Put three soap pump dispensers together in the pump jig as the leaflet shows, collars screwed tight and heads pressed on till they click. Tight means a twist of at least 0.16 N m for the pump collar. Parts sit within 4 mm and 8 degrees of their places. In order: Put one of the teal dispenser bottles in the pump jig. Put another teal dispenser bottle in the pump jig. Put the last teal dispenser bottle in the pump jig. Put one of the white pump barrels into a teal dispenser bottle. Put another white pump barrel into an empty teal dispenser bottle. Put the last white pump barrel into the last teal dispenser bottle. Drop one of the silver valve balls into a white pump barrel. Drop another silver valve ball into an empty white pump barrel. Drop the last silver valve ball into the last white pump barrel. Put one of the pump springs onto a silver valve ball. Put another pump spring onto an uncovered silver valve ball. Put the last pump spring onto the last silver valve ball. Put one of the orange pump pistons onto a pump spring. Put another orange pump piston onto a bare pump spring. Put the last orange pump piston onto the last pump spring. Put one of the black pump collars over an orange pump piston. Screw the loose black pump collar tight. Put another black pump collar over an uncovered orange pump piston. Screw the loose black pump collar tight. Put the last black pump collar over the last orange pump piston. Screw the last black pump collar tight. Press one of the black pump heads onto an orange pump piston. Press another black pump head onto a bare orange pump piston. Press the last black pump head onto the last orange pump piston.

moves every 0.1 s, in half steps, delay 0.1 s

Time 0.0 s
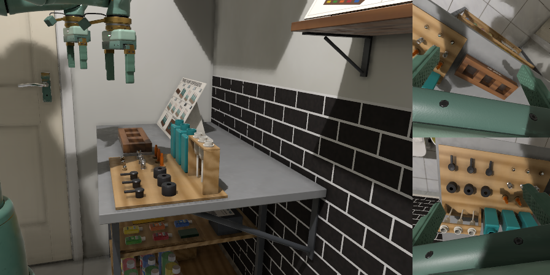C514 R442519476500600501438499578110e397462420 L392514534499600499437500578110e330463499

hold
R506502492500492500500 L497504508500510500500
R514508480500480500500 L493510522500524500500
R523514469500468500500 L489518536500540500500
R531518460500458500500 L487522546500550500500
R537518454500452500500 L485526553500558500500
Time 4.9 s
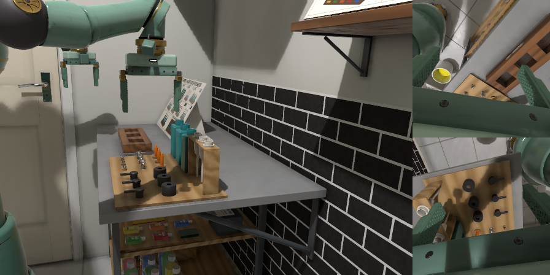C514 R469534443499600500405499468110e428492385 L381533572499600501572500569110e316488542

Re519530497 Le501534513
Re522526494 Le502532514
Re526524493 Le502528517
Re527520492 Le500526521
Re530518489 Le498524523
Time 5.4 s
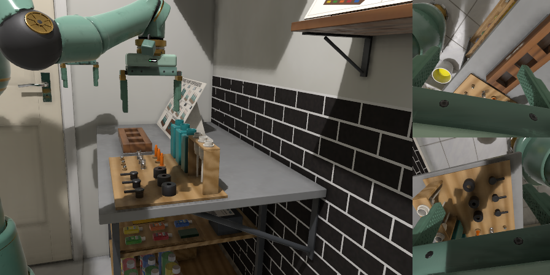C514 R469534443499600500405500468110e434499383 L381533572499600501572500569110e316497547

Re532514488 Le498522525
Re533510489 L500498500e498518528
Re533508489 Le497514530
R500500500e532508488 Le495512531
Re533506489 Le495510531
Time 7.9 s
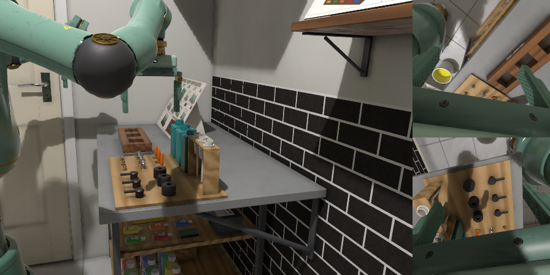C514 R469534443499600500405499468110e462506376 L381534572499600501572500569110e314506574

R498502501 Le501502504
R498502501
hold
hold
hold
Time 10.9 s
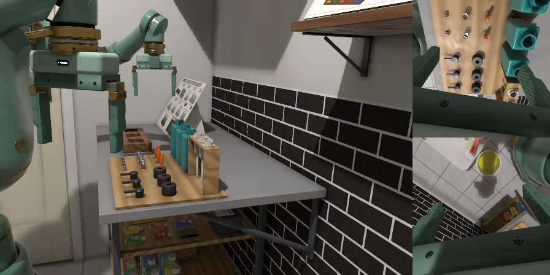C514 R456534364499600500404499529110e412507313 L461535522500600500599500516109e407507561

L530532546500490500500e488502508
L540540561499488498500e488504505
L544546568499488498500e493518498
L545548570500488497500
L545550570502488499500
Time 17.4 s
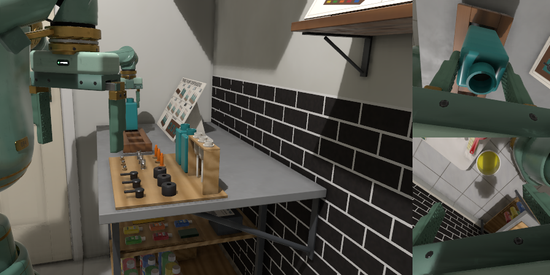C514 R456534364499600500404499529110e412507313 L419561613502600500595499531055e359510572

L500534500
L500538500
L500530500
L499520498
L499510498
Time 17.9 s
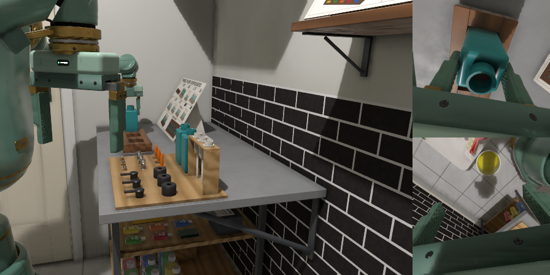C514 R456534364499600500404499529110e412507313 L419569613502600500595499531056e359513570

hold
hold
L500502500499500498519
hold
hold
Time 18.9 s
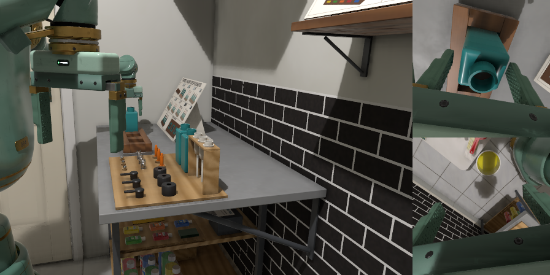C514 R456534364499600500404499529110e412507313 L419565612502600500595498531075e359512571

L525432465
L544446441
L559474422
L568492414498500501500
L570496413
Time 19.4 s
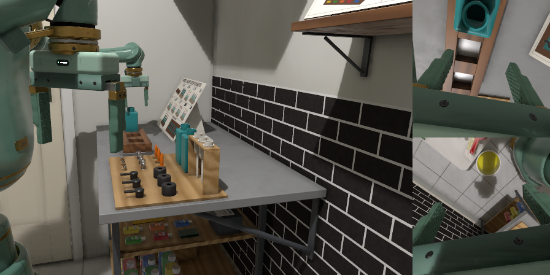C514 R456534364499600500404499529110e412507313 L431556597502600500595498531075e362503574

L558498423
L544498441e532456506
L534498454
L531498460
L540500446
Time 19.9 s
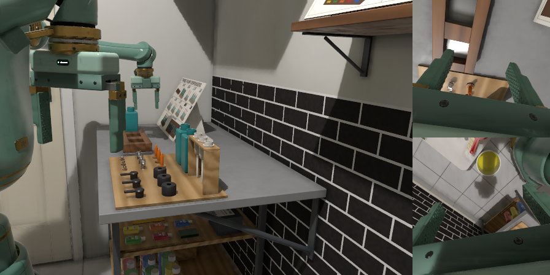C514 R456534364499600500404499529110e412507313 L443555581501600500595499531075e370496575

L556500427498500501500
L567498415
L568498411
L568496411
L567496412
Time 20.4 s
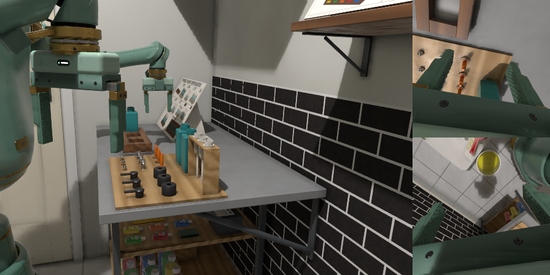C514 R456534364499600500404499529110e412507313 L460555560500600500595500531075e389511568

L567498412
L568498411
L567496412500500500500
L565498414e578514440
L556498427e565512443
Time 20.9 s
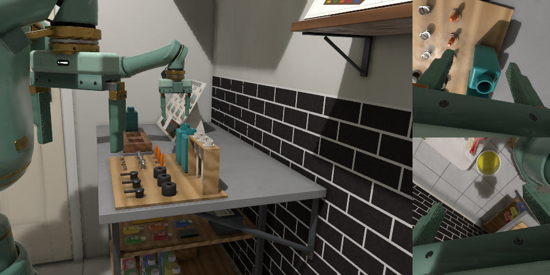C514 R456534364499600500404499529110e412507313 L479554536500600500595500531075e410516554

L540498446
L523498469
L508498488
L500500497
hold
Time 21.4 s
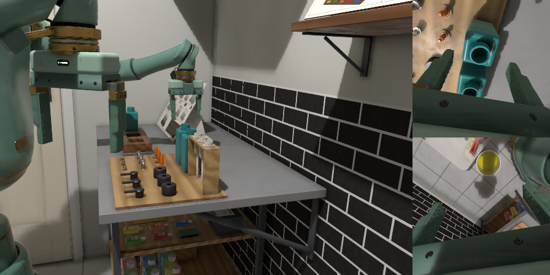C514 R456534364499600500404499529110e412507313 L485554528500600501595500531075e417516548

hold
Le500512494
Le503526482
Le505534472
Le505534466
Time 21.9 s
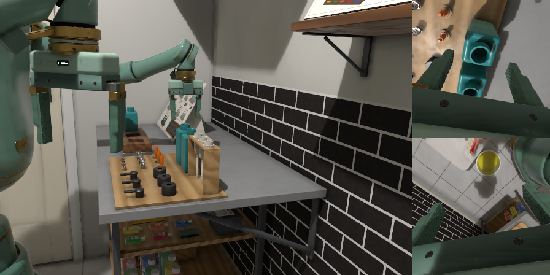C514 R456534364499600500404499529110e412507313 L485554528501600500595499531075e417521545

Le507532465
L498500501e505524472
Le504512486
hold
hold
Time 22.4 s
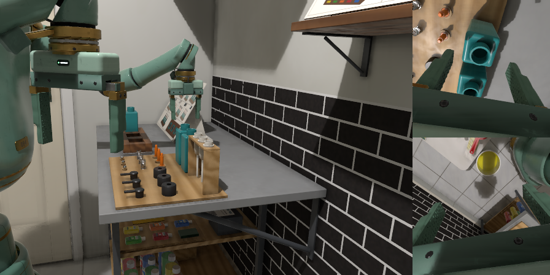C514 R456534364499600500404499529110e412507313 L485554528501600500595499531075e418526540

hold
Le502504496
Le504510486
Le504510483
hold
hold
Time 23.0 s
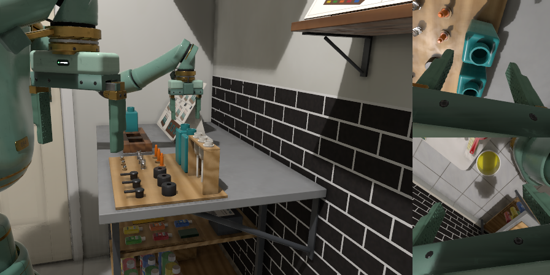C514 R456534364499600500404499529110e412507313 L485554528501600500595499531075e418528537

L499530498
L499558498e489536472
L499566498e486532483
L498556501500500500500e486520493
L498542501e490512498
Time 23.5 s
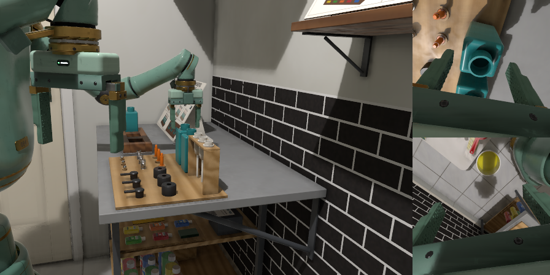C514 R456534364499600500404499529110e412507313 L484567528500600500595500531075e416534533

L500522500e494504502
L500510500e495502504
hold
hold
L497498500500500500460
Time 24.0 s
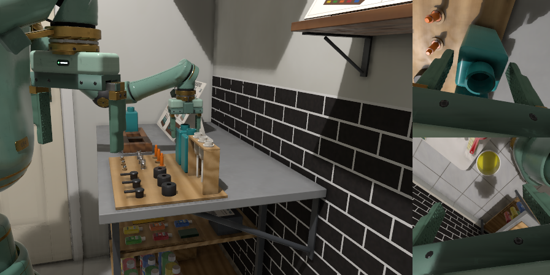C514 R456534364499600500404499529110e412507313 L485570528500600500595500531075e415535533

L497500500500500500460
L500500500500500500460
L500500500500500500490
L500500500500500500490
L500500500500500500490
hold
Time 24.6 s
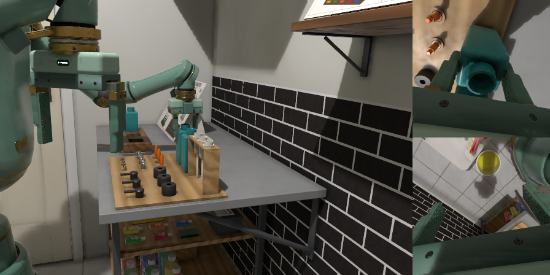C514 R456534364499600500404499529110e412507313 L485570528500600500595500531056e415535533

hold
L497480503e499488517
L491460508e496472541
L471448528e478454575
L450448552500500500500e455444598
L433458569e437452592
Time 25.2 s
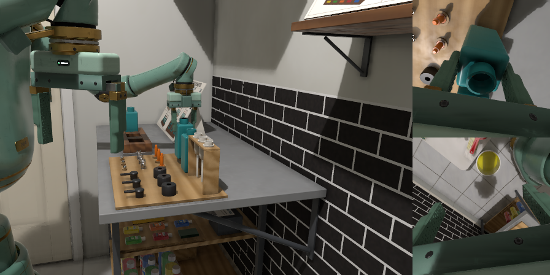C514 R456534364499600500404499529110e412507313 L479561534501600501595499531056e410526548

L427470574
L424478577
L424482577
L424486580e419474550
L424490580500502500500e418478540
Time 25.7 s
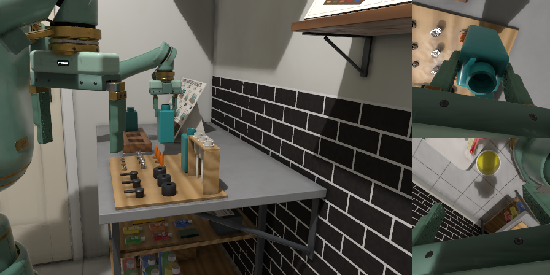C514 R456534364499600500404499529110e412507313 L461556552501600500595499531056e390518565

L424496580e416476534
L425498579e420474527
L425500579e424480519
L425502579e429496507
L424502580e436510497
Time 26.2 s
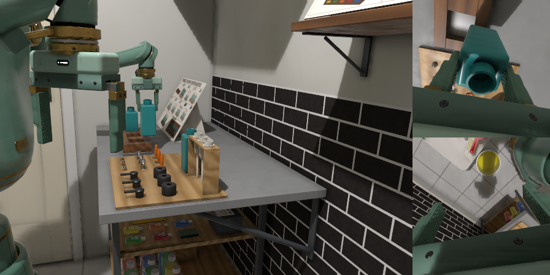C514 R456534364499600500404499529110e412507313 L439555575501600499595499531056e368515570

L425502576503500503500e447518491
L441502560
L460502543
L477500523
hold
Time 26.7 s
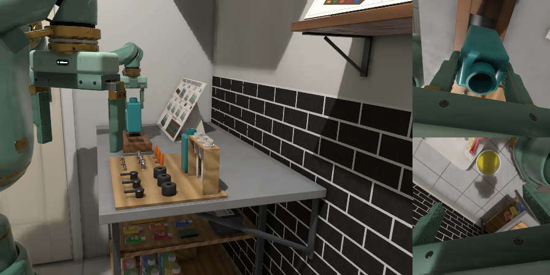C514 R456534364499600500404499529110e412507313 L426556589500600500595500531056e359518568

hold
hold
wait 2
L501508504
L502516509
L501518507
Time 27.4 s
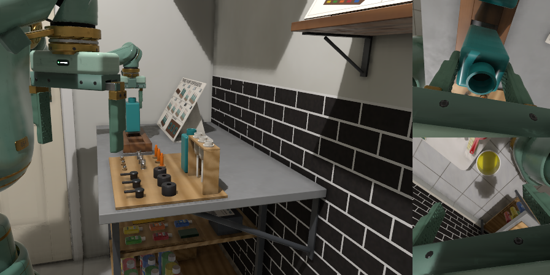C514 R456534364499600500404499529110e412507313 L426557590500600500595500530056e359519568

L500516503
L499520498
L499524498
L500532500
L498538501e504534480
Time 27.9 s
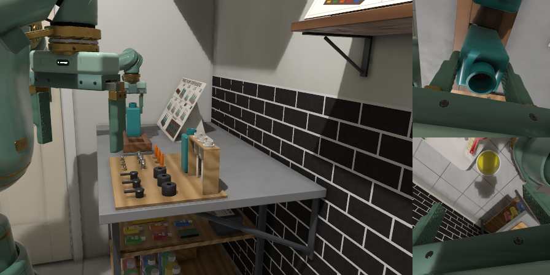C514 R456534364499600500404499529110e412507313 L426563590500600500595500530056e360524566

L498534501
L500522500
L500510500
hold
hold
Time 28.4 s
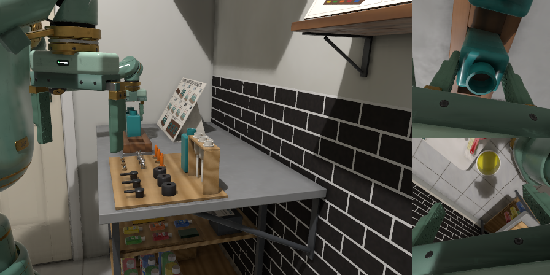C514 R456534364499600500404499529110e412507313 L426569590500600500595500530056e361528563

L499502498500500500518
hold
hold
hold
L498488501
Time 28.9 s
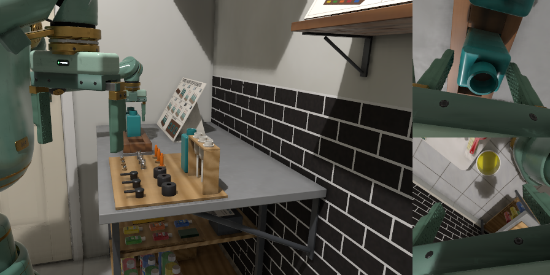C514 R456534364499600500404499529110e412507313 L426570590500600500595500530074e361528563

L498470501
L508450491
L520432472
L537440449
L554468429e536462519
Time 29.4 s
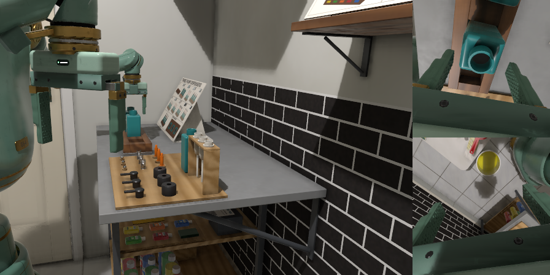C514 R456534364499600500404499529110e412507313 L429558586500600501595500531074e362517569

L565488419e549478510
L568496414e558484505
L568496414e562494499
L568496414497500497500e569510488
L568498414e575522477
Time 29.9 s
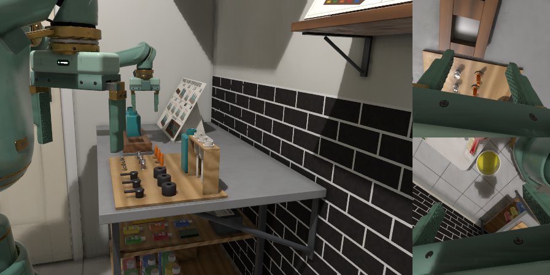C514 R456534364499600500404499529110e412507313 L446556565499600501595500530074e378514570

L568498411e580526470
L568496411e583524464
L568496414e582520457
L568496414499500498500e581516453
L567498415e580512449
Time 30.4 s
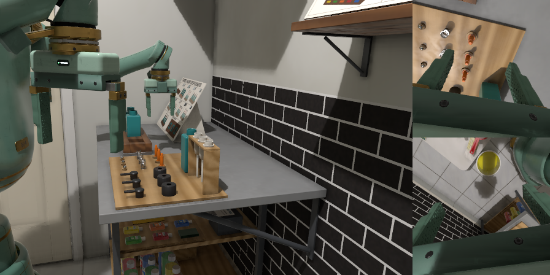C514 R456534364499600500404499529110e412507313 L465555542500600500595500530074e400520559

L567498415e578508443
L567496415
L565496414e572492440
L565498414499498498500e569488437
L557498426e558492436
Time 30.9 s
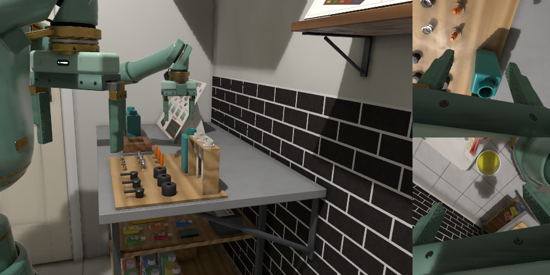C514 R456534364499600500404499529110e412507313 L483555519500600500595500530074e420519543

L542498445
L525498468
hold
hold
hold
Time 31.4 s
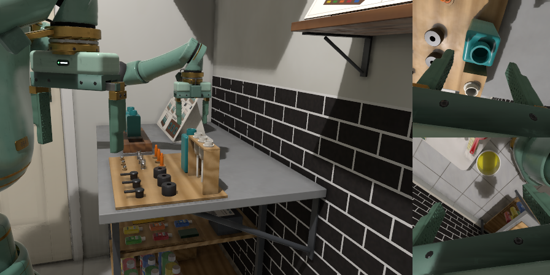C514 R456534364499600500404499529110e412507313 L491554509500600500595500531074e426518536

hold
Le501510492
L500498500e500524476
Le501534465
Le500534460
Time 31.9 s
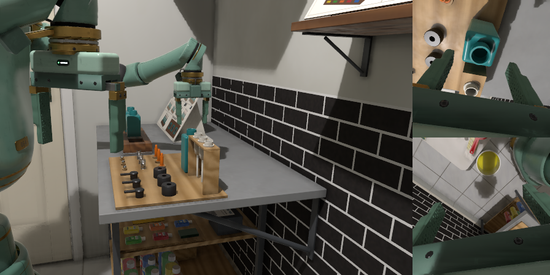C514 R456534364499600500404499529110e412507313 L491554509500600500595500531074e426523531

L497502500e501532459
Le501524465
hold
hold
hold
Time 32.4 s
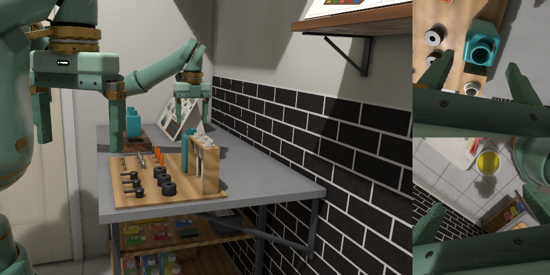C514 R456534364499600500404499529110e412507313 L491554509500600500595500531074e426528525

hold
hold
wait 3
L498528501
L498558501e486532481
L498566501e484528490
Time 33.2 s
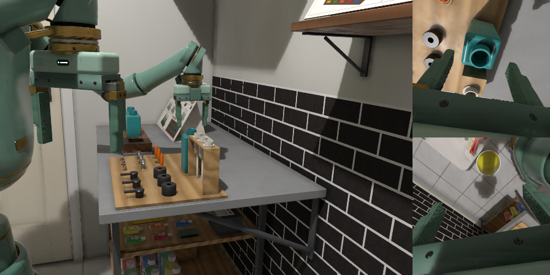C514 R456534364499600500404499529110e412507313 L491562509500600500595500531074e424531522

L500556503e486520493
L500540500e491516492
L499524498
L500510500
hold
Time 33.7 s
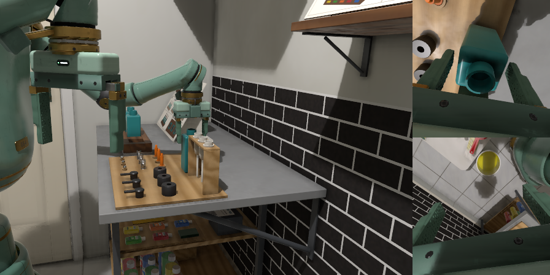C514 R456534364499600500404499529110e412507313 L491570509500600500595500531074e422535521

hold
L497498500500500500460
L497500500500500500460
L500500500500500500460
L500500500500500500490
